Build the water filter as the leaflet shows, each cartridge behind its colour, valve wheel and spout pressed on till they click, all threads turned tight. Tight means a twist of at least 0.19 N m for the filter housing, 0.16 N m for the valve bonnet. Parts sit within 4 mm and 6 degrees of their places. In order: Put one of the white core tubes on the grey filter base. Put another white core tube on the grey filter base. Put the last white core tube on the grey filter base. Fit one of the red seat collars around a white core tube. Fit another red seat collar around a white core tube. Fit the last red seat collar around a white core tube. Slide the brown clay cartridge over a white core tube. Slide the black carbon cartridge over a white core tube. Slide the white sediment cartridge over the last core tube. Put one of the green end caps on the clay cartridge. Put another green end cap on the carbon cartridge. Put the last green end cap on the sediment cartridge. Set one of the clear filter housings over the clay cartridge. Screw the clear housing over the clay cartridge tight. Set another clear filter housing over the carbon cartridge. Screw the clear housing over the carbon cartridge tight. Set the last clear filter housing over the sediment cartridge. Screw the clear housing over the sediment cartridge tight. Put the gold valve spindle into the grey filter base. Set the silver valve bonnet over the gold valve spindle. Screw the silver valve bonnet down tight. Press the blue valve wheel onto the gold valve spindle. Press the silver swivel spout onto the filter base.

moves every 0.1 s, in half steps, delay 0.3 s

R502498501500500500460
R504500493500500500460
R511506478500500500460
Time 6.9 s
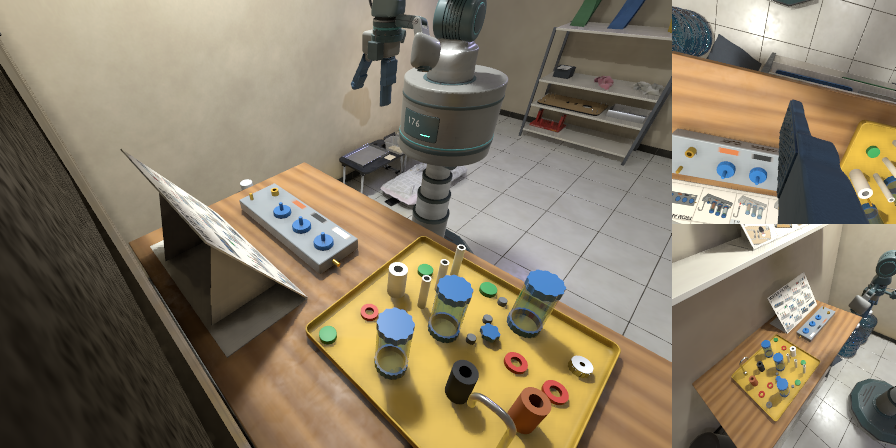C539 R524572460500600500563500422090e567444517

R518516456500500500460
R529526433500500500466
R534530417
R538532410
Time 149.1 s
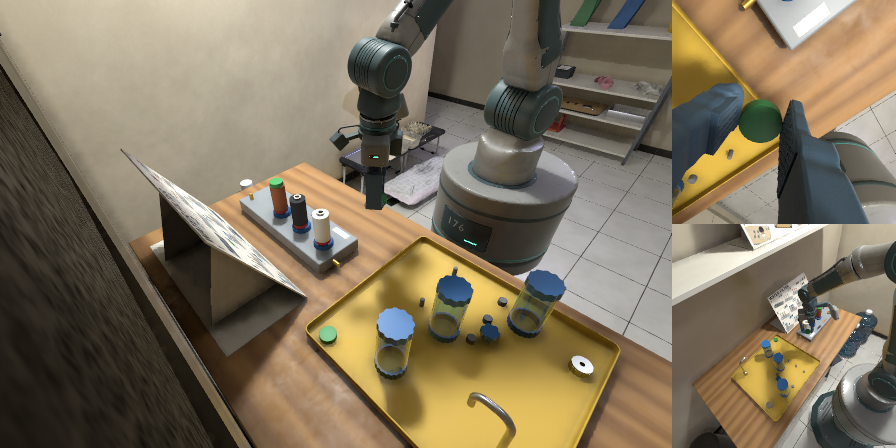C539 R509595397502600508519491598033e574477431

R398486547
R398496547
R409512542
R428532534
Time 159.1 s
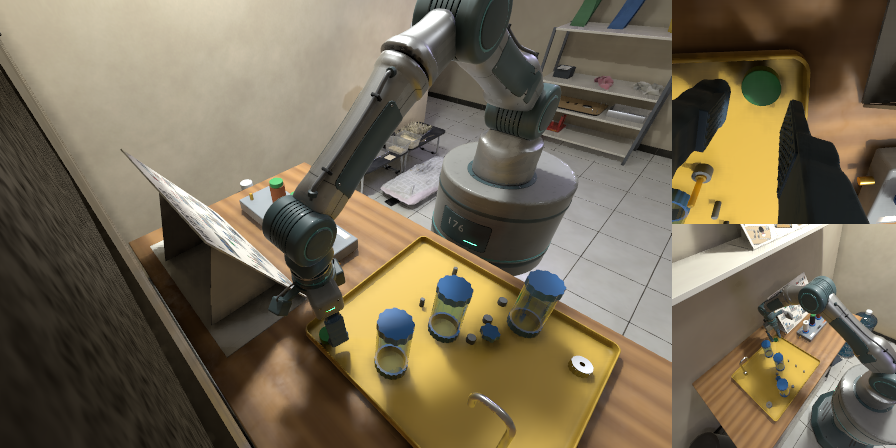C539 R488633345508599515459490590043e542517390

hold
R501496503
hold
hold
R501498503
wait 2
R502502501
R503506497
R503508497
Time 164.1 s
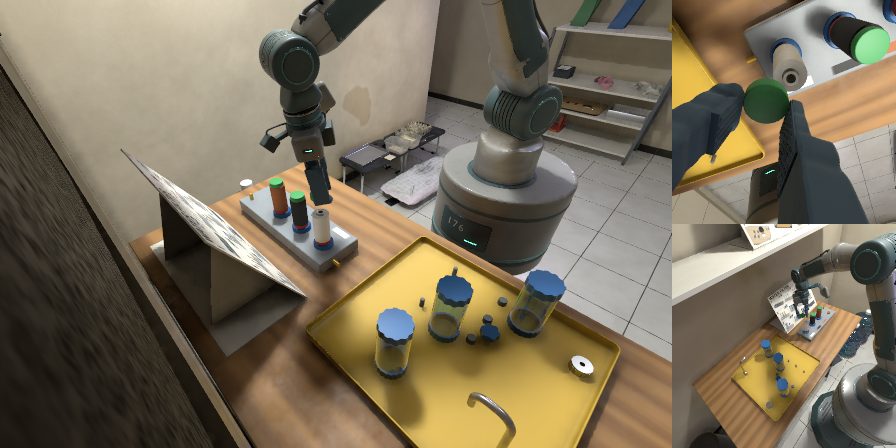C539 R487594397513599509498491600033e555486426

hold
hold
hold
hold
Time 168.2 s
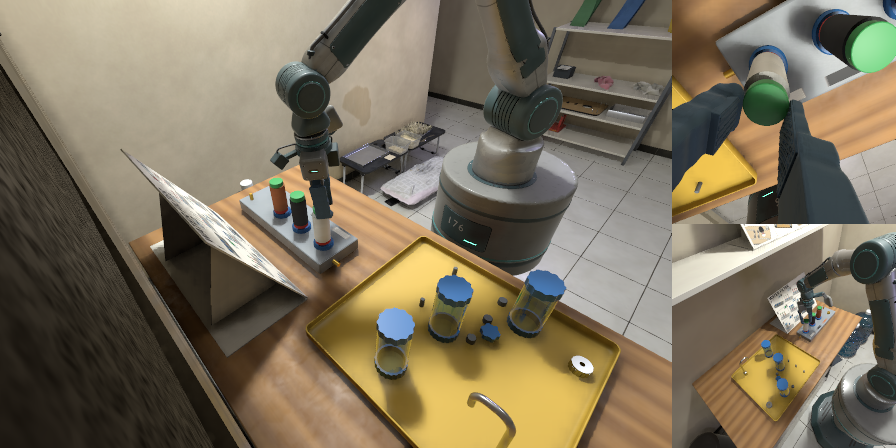C539 R487606399507599508501491600033e554487425

R502500500498500506500
R502500500498500506500
R502500500498500506500
R504502500498500504500
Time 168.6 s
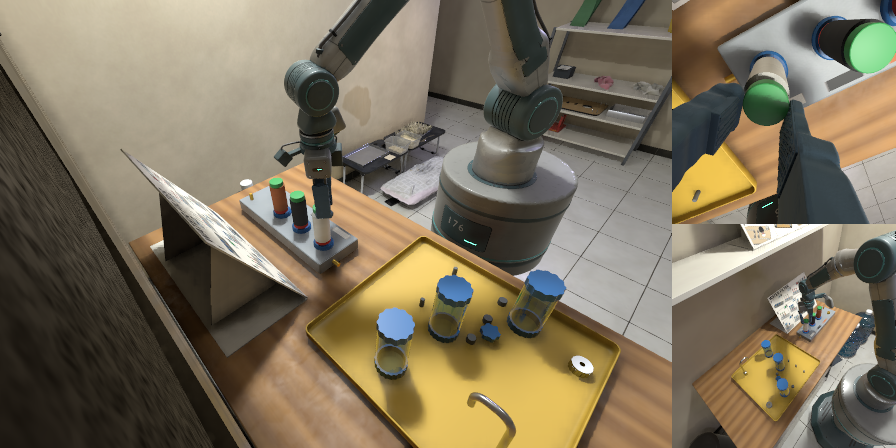C539 R487606399502600506501494600033e557485426

R502506500
R502508500
R502498500
R502494500
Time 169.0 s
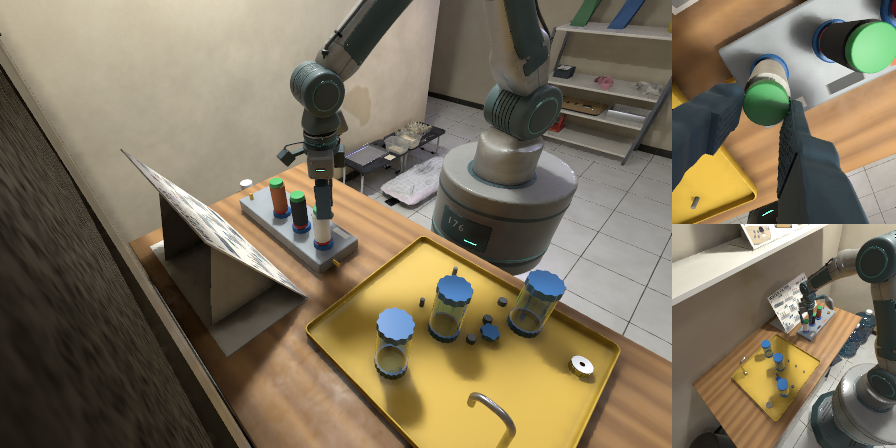C539 R487607399499600505501495600033e557485427

hold
hold
hold
hold
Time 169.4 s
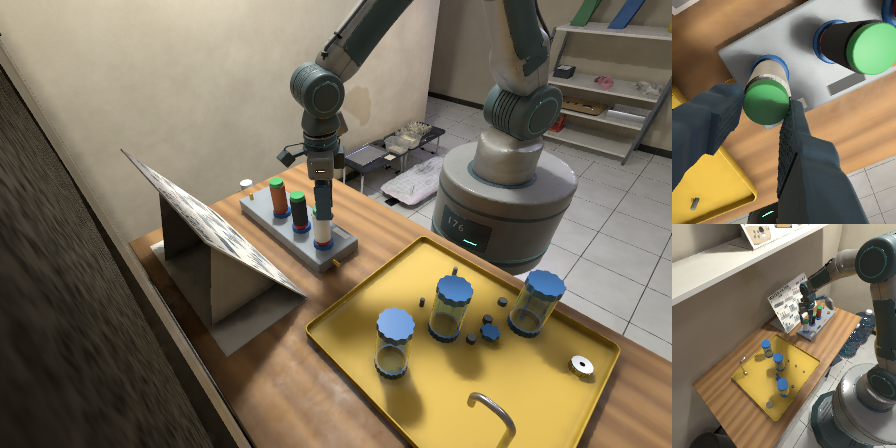C539 R487607399499600505501495600033e557485427

hold
R502496500
R502492500500500498500
R502492502500500494500
R502494502500500492500
R502496500500500492500
R502496500502500492500
R502496500502500494500
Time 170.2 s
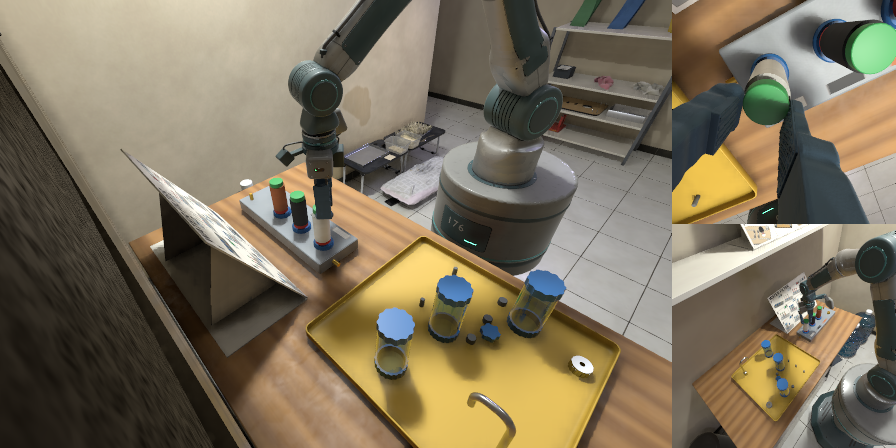C539 R487606399502600505501495600033e556485427

R504498500500500494500
R504502502500500496500
R502506502
R502508500
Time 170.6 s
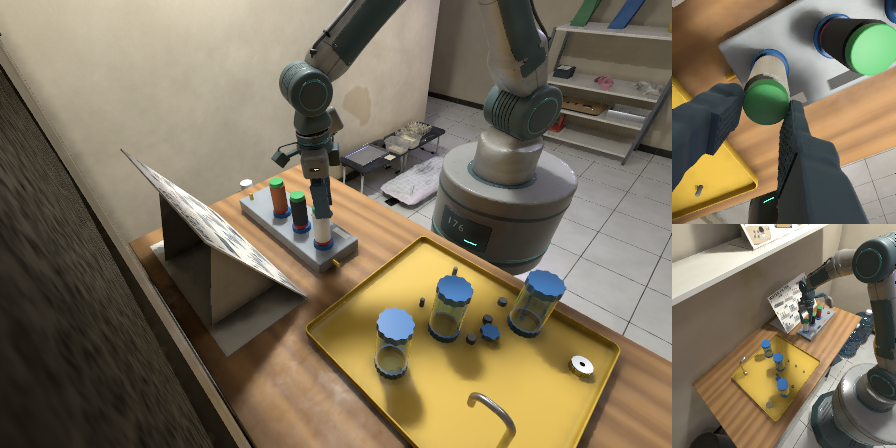C539 R486606399507600506501494600033e554487426

R502508500
R502506500
R502498500
hold
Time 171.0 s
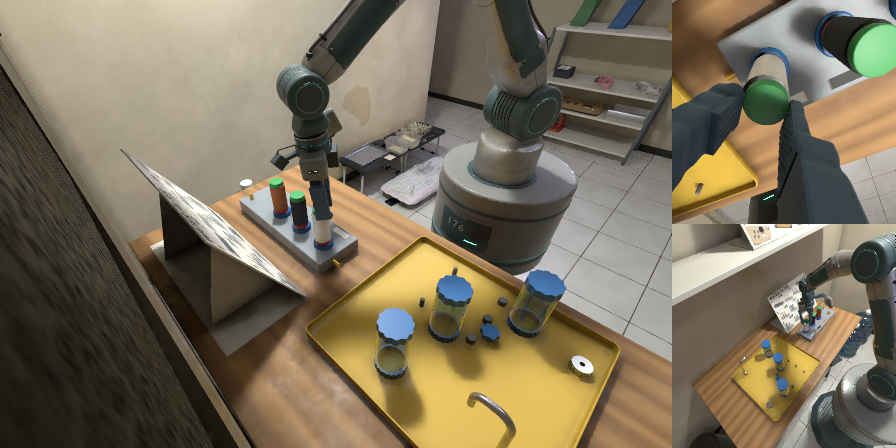C539 R487607399509599506501494600033e553487426

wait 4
R502498500500500500503
hold
hold
hold
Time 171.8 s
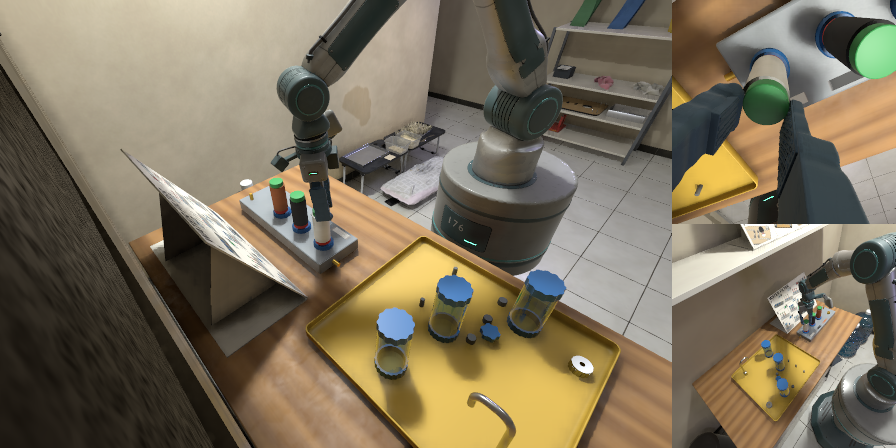C539 R486608399509599506501494600033e553487426

hold
hold
R504498500500500500507
hold
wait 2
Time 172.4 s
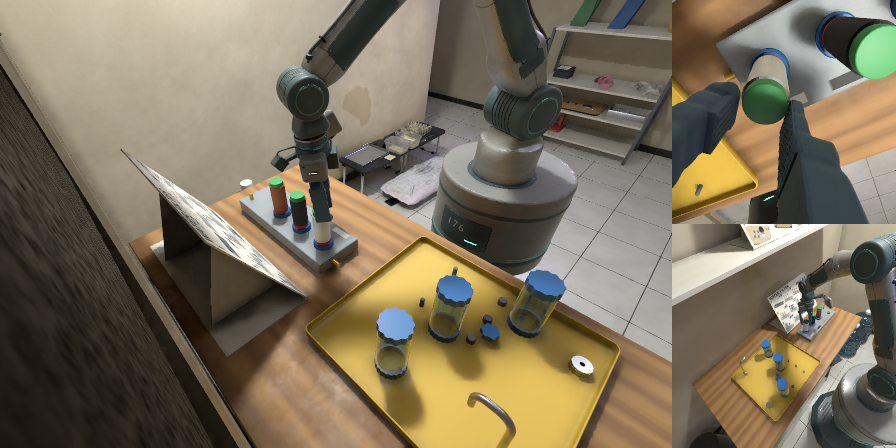C539 R486608399509599506501494600040e553487426

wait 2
R502498504500500500524
R502494506
R502484506
R502468502
R508448492500502502500
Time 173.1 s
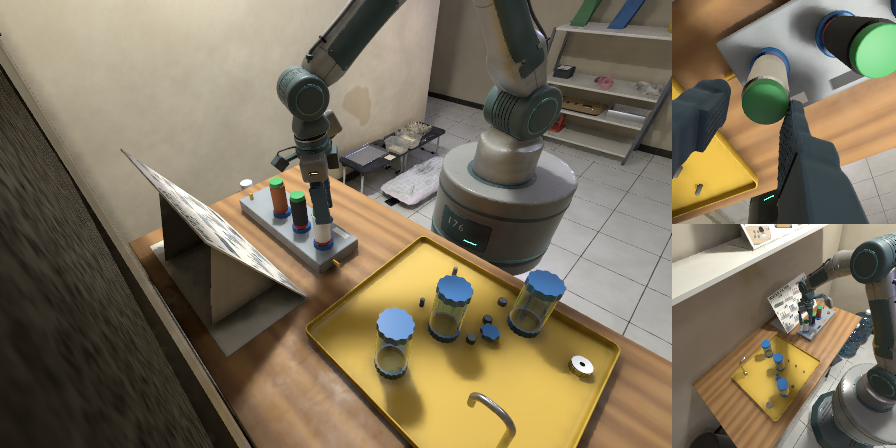C539 R487608400509599506501494600043e553487426

R513436476500504502500
R526436449498508502500
R537446424498510502500
R545458409498512504500
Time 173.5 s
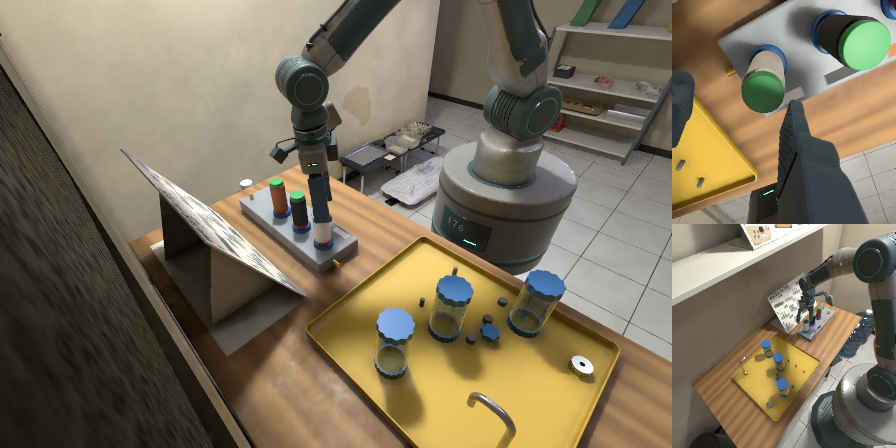C539 R487600399508600506502494600067e558484427

R547470404498514504500
R547480403496516502500
R546486402496514502500
R548494402496514503500
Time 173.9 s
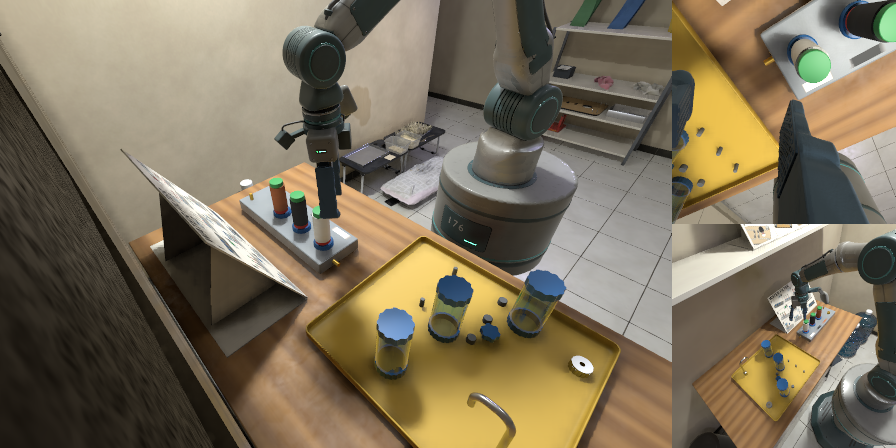C539 R494590383506600504510495599067e565482423

R549502400496514503500
R547512401496514503500
R546518403497514505500
R546528406497514505500
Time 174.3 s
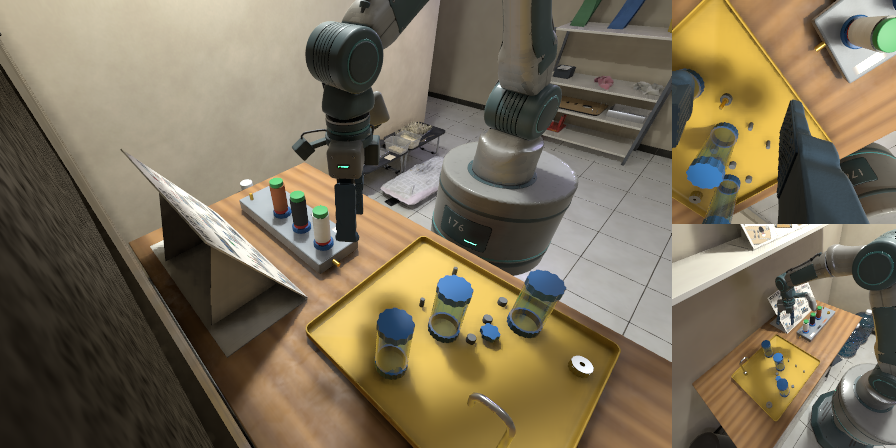C539 R504588363504600503520497598067e568483415

R543536411497514503500
R534546429496512501500
R525552447496508501500
R514546474
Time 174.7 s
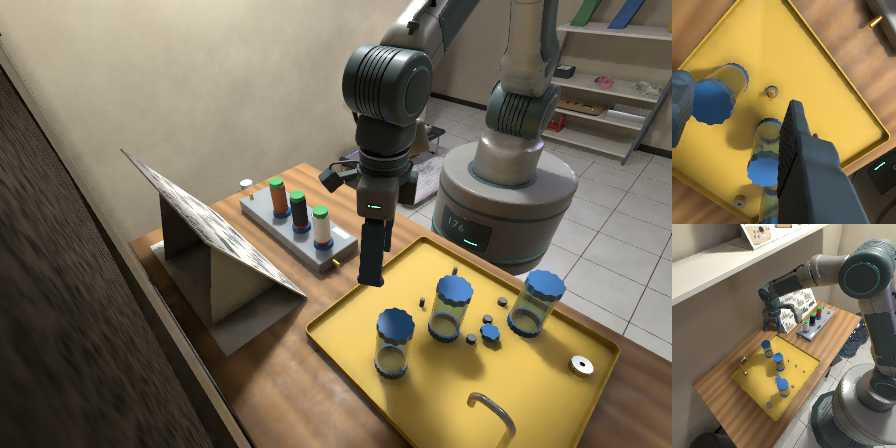C539 R514593342501600501531498595067e569487405

R505532492
R501514502498500501500
hold
hold
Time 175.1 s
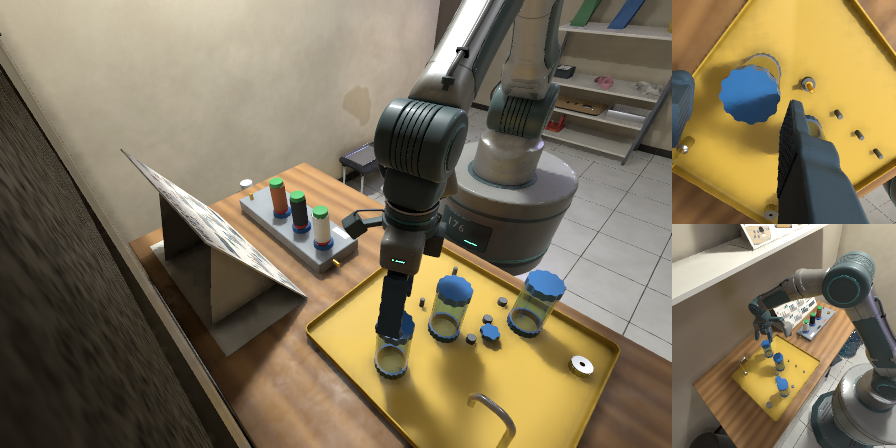C539 R518603332500600501535499594067e568491398

hold
hold
hold
R500498504
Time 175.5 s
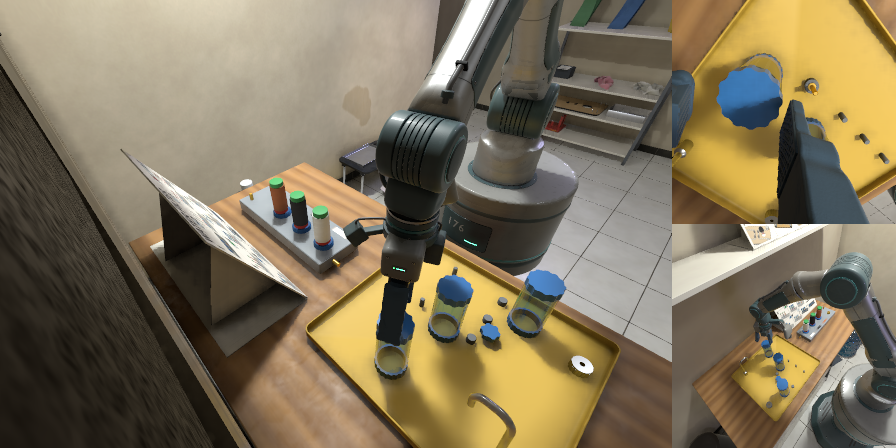C539 R518604332500600500535500594067e568491398

R498498505
hold
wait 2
R504514499
R505532496
